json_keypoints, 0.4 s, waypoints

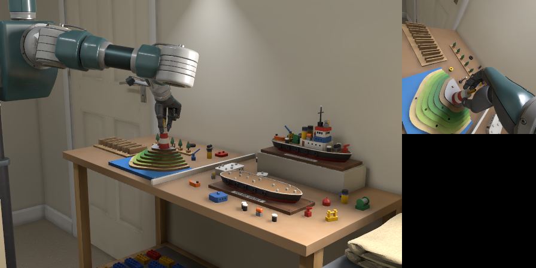R 476 -122 938, -1 4 -100, 89 45 1, 19, tips 14 27 124, 25 60 126, 6 61 125, -10 43 56, -22 42 51. Base. Camera -616 -1377 1279, 70 69 -21, 70 -71 0
{"arm": {"points": [476.7, -127.2, 1057.6, 458.5, -131.1, 937.4, 493.2, -113.5, 937.9], "thumb": [14.2, 26.6, 124.5], "index": [24.8, 60.1, 126.0], "middle": [6.2, 60.9, 125.0], "ring": [-10.4, 42.5, 56.0], "little": [-22.0, 41.6, 50.7]}, "base": [0.0, 0.0, 0.000]}

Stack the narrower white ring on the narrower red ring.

{"arm": {"points": [476.3, -127.6, 1068.9, 449.2, -136.0, 948.7, 501.4, -109.4, 949.3], "thumb": [15.1, 17.7, 124.4], "index": [23.9, 74.1, 125.0], "middle": [6.2, 74.5, 125.0], "ring": [-10.4, 42.1, 59.5], "little": [-22.0, 40.6, 53.7]}}
